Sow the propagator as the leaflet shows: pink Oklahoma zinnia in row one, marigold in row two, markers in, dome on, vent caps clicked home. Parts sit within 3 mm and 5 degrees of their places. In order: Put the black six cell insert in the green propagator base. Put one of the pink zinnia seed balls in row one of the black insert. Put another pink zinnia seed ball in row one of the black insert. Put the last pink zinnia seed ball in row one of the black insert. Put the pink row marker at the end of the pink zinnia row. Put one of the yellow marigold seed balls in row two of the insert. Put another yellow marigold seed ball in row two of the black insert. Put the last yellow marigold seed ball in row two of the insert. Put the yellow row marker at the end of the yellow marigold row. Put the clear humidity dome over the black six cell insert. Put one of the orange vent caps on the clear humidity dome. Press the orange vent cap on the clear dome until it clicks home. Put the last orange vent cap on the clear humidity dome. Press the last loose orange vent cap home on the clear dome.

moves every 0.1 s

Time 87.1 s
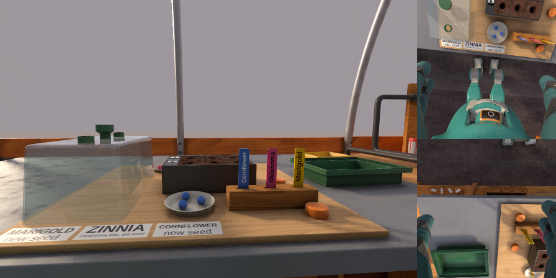C505 R569483291500600500401500487126t500425646i512574647m488574647e624428240 L484452312500600500599500513126t500575645i512426647m488426647e422424283 E493505

hold
E489500
E464500
E433500
E412500
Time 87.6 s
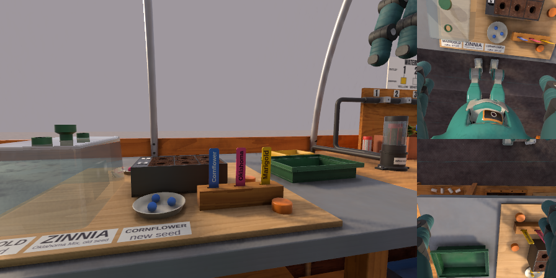C505 R561483301500600500404500473126t500425646i512574647m488574647e622428258 L473452309500600500596500527126t500575645i512426647m488426647e417425272 E483505

E409500
E429500
hold
hold
hold
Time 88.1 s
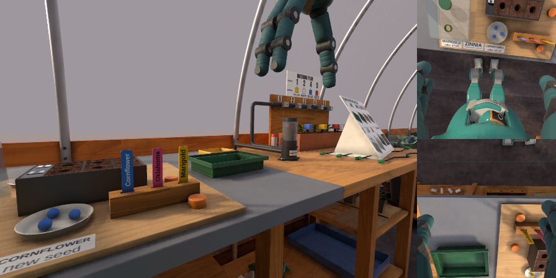C505 R533483316500600500417500444126t500425646i512574647m488574647e604428294 L447452296500600500583500556126t500575645i512426647m488426647e405424243 E466505

hold
hold
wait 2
R500498500e500495496 L500497500
R500491500e498483489 L501490499e500499504
R501482499501500500500e497471484 L501481498501500501500e501495506
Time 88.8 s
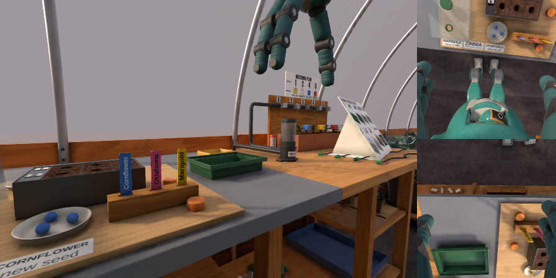C505 R532479317500600500417500444126t500425646i512574647m488574647e603423294 L446448296500600500583500556126t500575645i512426647m488426647e405422243 E466505

R501475499501500501500e497465483 L501475498e503486503
R500472499e497464484 L501472499e505478499
R500475499e496466488 L501475500e505477497
R500478500e496467490 L501478500500500500500e504478496
R500479500e496467490 L500479500e504479496
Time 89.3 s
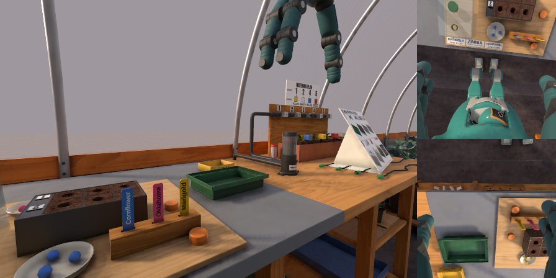C504 R536482318499600501418500443126t500425646i512574647m488574647e605422289 L450451297499600501582500557126t500575645i512426647m488426647e412430244 E466505

R500480500e495466489 L500480500e505480496
R500483500e493465490 L499484501e504482496
R499492501499500499500e490466493 L498493503499500499500e502486496
R499500502e490479496 L498502503
R499503502
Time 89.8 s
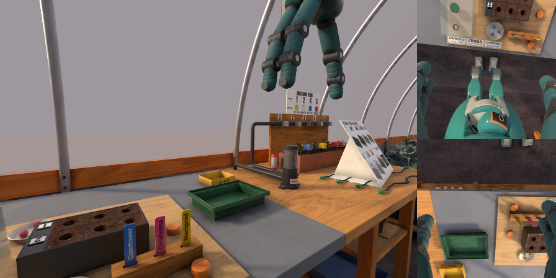C505 R530489311500600500419500441126t500425646i512574647m488574647e596417278 L445458288500600500581500559126t500575645i512426647m488426647e410433231 E466505

L499502501
hold
hold
hold
B501497499
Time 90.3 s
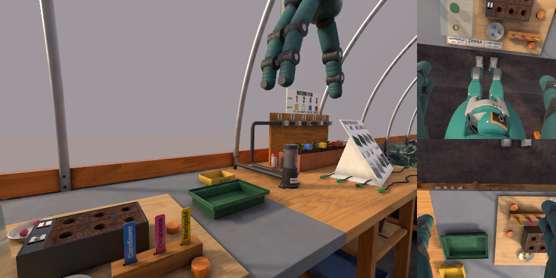C505 R530488311500600500419500441126t500425646i512574647m488574647e596417278 L445457288500600500581500559126t500575645i512426647m488426647e410433231 E466505

B503494499
B504490498
B506486497
B508481496
B509478496
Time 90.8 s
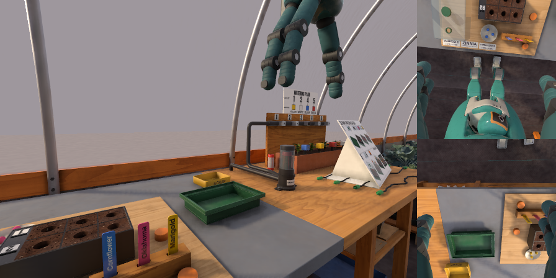C505 R534486315500600500418500443126t500425646i512574647m488574647e599414279 L449455294500600501582500557126t500575645i512426647m488426647e411431237 E466505

B510475496
B511473495
B512470494
B513467493
B514465493
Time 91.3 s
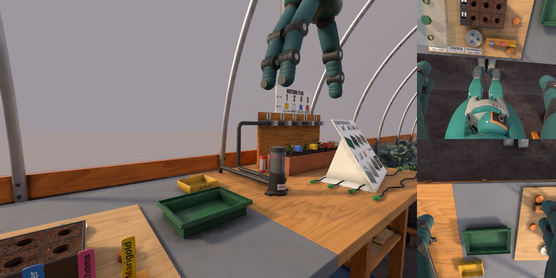C505 R533486313500600500418500443126t500425646i512574647m488574647e598414278 L447455292500600500582500557126t500575645i512426647m488426647e411430237 E466505

B515464493
B516462493
B516461492
B516461492
B516462492
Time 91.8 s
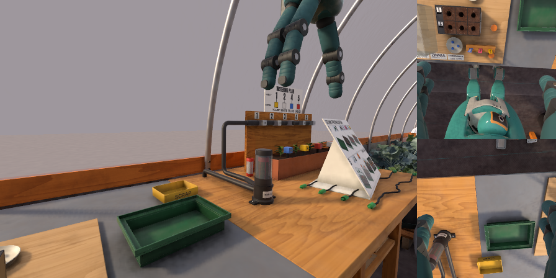C505 R538487315500600500418500443126t500425646i512574647m488574647e601415278 L452456295500600500582500557126t500575645i512426647m488426647e414432237 E466505

B515462493
B515462493
B514464493
B514466493
B513468493
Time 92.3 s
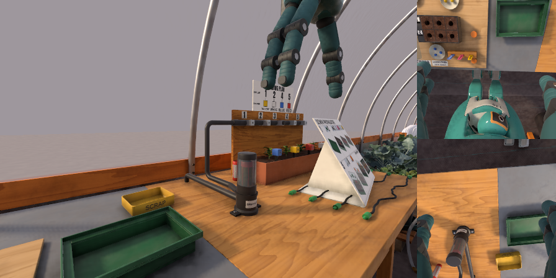C504 R534487313500600500418500443126t500425646i512574647m488574647e597416277 L448456293500600500582500557126t500575645i512426647m488426647e410432235 E466505

B513470494
B511473495
B510476495
B509479496
B507483497
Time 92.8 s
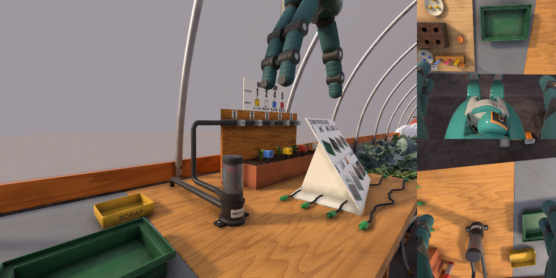C505 R534486315500600500417500444126t500425646i512574647m488574647e598415279 L448455295500600500582500557126t500575645i512426647m488426647e410431238 E466505

B505487497
B504490498
B503494499
hold
hold
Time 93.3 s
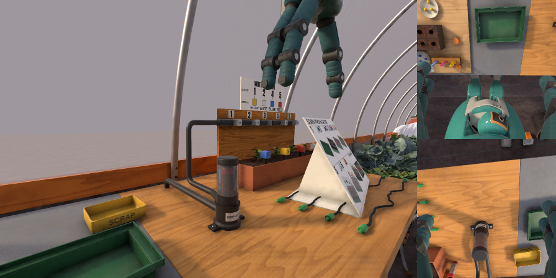C505 R535488313500600500417500444126t500425646i512574647m488574647e600416277 L449457293500600500583500556126t500575645i512426647m488426647e412432238 E466505

hold
hold
hold
hold
hold
hold
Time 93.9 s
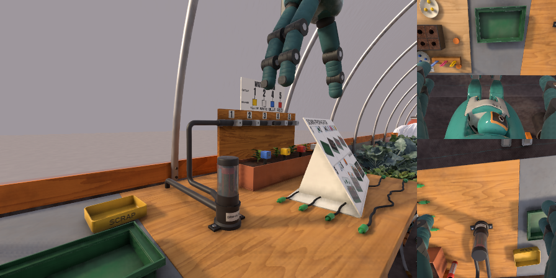C505 R535487313500600500417500444126t500425646i512574647m488574647e600416277 L449457293500600500583500556126t500575645i512426647m488426647e412432238 E466505

E504501
E522510
E553524
E587540
E615552
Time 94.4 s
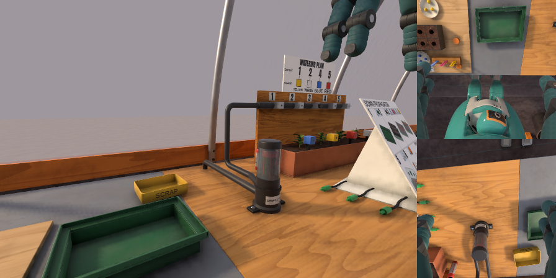C510 R550484307500600500410500457126t500425646i512574647m488574647e608412263 L462453301500600500590500543126t500575645i512426647m488426647e417428252 E479511

E631560
E632560
E617553
E589540
E553524
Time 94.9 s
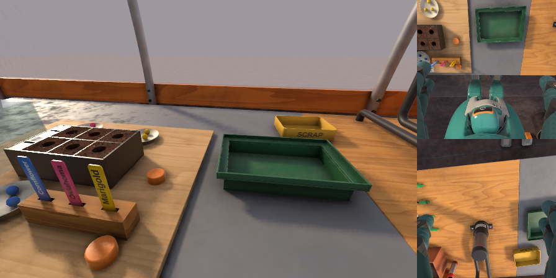C526 R586482261500600500402500522126t500425646i512574647m488574647e605411190 L513451310500600500598500478126t500575645i512426647m488426647e447427299 E515527

hold
hold
hold
hold
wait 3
Re514511501
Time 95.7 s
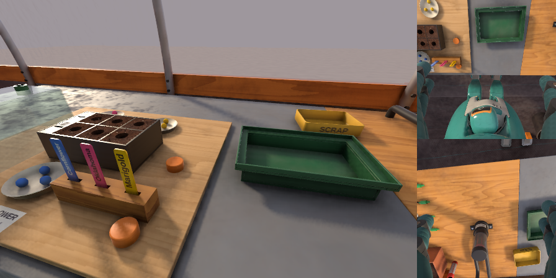C528 R589476253500600500405500531126t500425646i512574647m488574647e600405180 L520445309500600500595500469126t500575645i512426647m488426647e454421305 E518529

Re526521503
Re528525504
Re525525506
Re523525507
Re519522507
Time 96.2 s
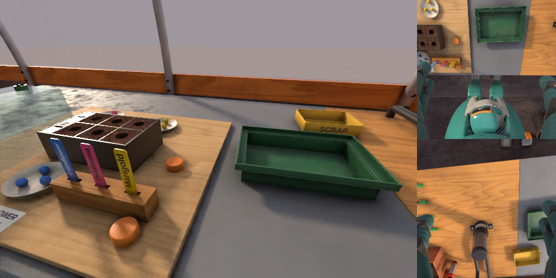C528 R589476253500600500405500531126t500425646i512574647m488574647e614417183 L520445309500600500595500469126t500575645i512426647m488426647e454421305 E518529

Re516519507
Re513517507
Re510514506
Re508513506
Re506510505
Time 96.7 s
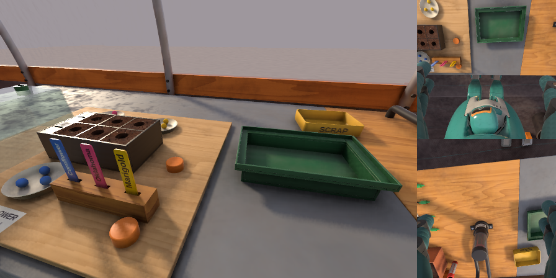C528 R589476253500600500405500531126t500425646i512574647m488574647e620426186 L520446309500600500595500469126t500575645i512426647m488426647e454421305 E518529

Re505509504
hold
Re504507503
hold
Re503505503
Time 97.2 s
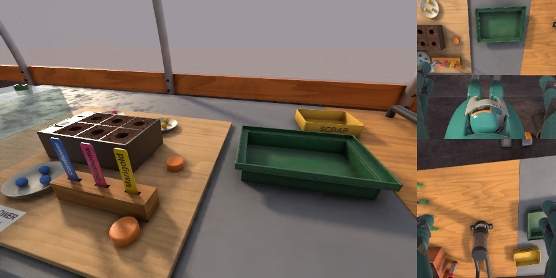C528 R589476253500600500405500532126t500425646i512574647m488574647e622430188 L520445309500600500595500469126t500575645i512426647m488426647e454421305 E518529

hold
Re503506502
hold
hold
Re503504502
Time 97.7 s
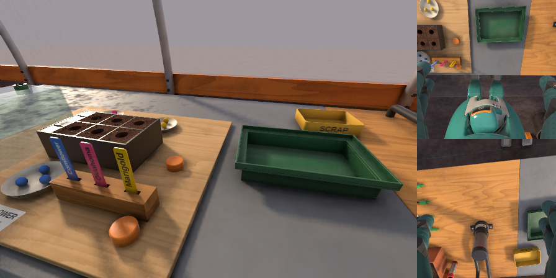C528 R589476253500600500405500531126t500425646i512574647m488574647e623432189 L520445309500600500595500469126t500575645i512426647m488426647e454421305 E518529

hold
R504502499500499500500 L498501501500501500500t500499500i500501500m500501500
R514503495500496500500 L492502503500505500500t500495502i500504502m500504502e489497500
R526506491500492500500 L485504505500509500500t500499500i500501500m500501500e480495500
R536508488500489500500 L479512505500512500500t500494502i500504501m500504501e472496501
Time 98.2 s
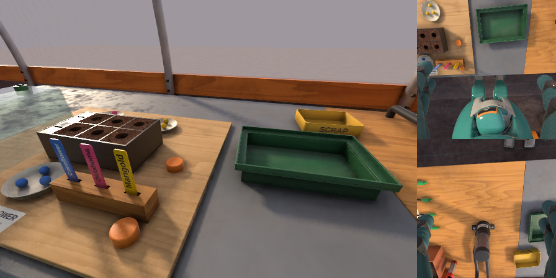C528 R594478251500600500403500525126t500425646i512574647m488574647e625437185 L517446310500600500593500462126t500572646i512428647m488428647e449420305 E518529

R544510485500486500500 L474522507500515500500t500491503i500507502m500507502e465499502
R547511483500485500500e502519472 L470529510500517500500t500501499i500499499m500499499e460500499
R547512480500485499500e499517471 L468533511500518500500e461506502
R543513472500484499500e497519467 L468534511500519500500e464514504
R537515465500484499500 L470535511499519500500
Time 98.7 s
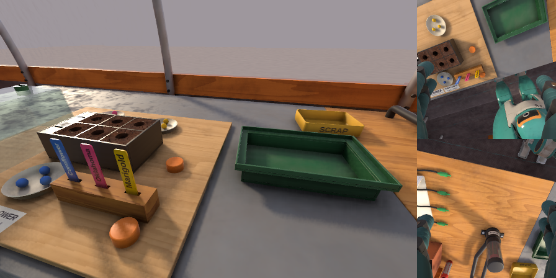C528 R618484241499600500400499498126t500425646i512574647m488574647e626447169 L501462315501600501576500435126t500572646i512429647m488429647e429423306 E518529

R529516459500484499500 L469534510499519500500
R520516455499483499500e487522459 L468533509500519500500
R510515452499483499500e481518455 L467533508500519500500
R504513449499484500500e476514454 L466534509500519501500
R501510453500486500500e474513458 L466533509500519501500
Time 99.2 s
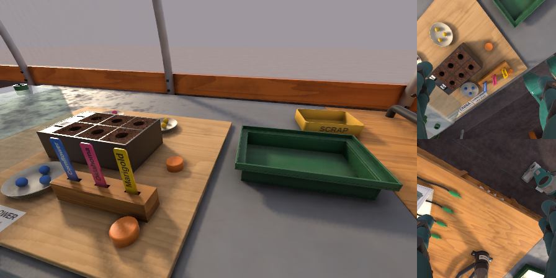C528 R628492216500600500405500468126t500425646i512574647m488574647e617459146 L484480320500600500548500413126t500573645i512428646m488428646e411434307 E518529

R500509460500488500500e477514468 L466533508500519500500
R499509471499491500500e482511477 L467535510500519500500
R499506481499494500500e486502484 L469535511500519500500
R500504491e492498491 L470536510500519500500
R500501498500499500500 L471534509500519500500
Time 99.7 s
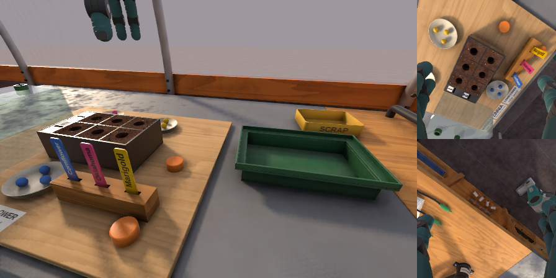C528 R628496202500600500411500455126t500425646i512574647m488574647e608463134 L468497325500600500518499402126t500573645i512428646m488428646e396443301 E518529

L471534510500519500500
L473535509501518500500
L475533508501517500500
L478530506500515500500
L483526505500512500500
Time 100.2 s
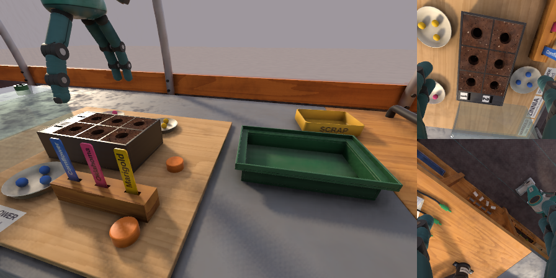C528 R628496202500600500411500454126t500425646i512574647m488574647e608463134 L453517330500600500482500402126t500573645i512428646m488428646e387449296 E518529

L489523503500509500500
L496516502500505500500
L499510501
L500505500
hold
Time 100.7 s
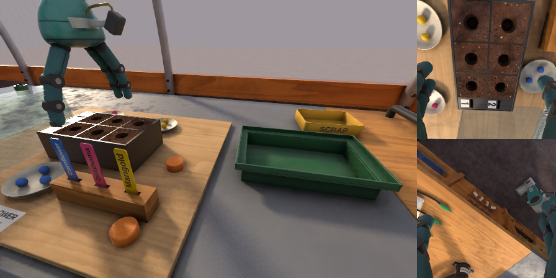C528 R628496202500600500411500454126t500425646i512574647m488574647e608463134 L449525331500600500474500404126t500573645i512428646m488428646e385452295 E518529

hold
L500502499
L499506499501500501500
L499512499
L500516499
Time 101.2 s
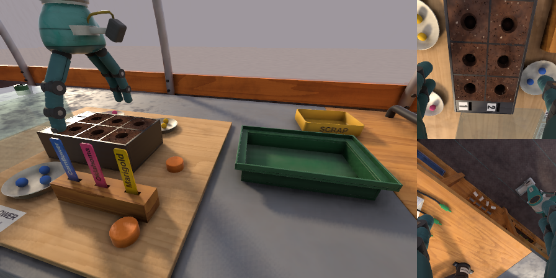C528 R628496202500600500411500454126t500425646i512574647m488574647e608463134 L449527331500600500474500404126t500573645i512428646m488428646e385453296 E518529

L500517500
L500517500
L500515500
L500511500
L500506500
